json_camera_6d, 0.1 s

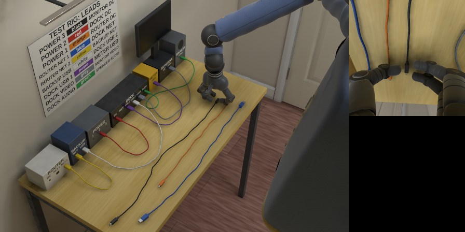R 183 -69 2029, 11 57 81, -85 -37 37, 25, tips 0 -24 159, 15 23 160, -15 23 160. Base. Camera 1370, 0 -72 -69
{"arm": {"position": [0.183, -0.069, 2.029], "rotation": [-0.510, 0.735, -0.447, -0.853, -0.365, 0.373], "gripper": 0.025, "thumb": [0.000, -0.024, 0.159], "index": [0.015, 0.023, 0.160], "middle": [-0.015, 0.023, 0.160]}, "base": [0.000, 0.000, 0.000]}

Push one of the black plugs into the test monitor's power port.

{"arm": {"position": [0.183, -0.064, 2.033], "rotation": [-0.503, 0.737, -0.450, -0.857, -0.360, 0.369], "gripper": 0.025, "thumb": [0.000, -0.024, 0.159], "index": [0.015, 0.024, 0.160], "middle": [-0.015, 0.023, 0.160]}, "base": [0.000, 0.000, 0.000]}
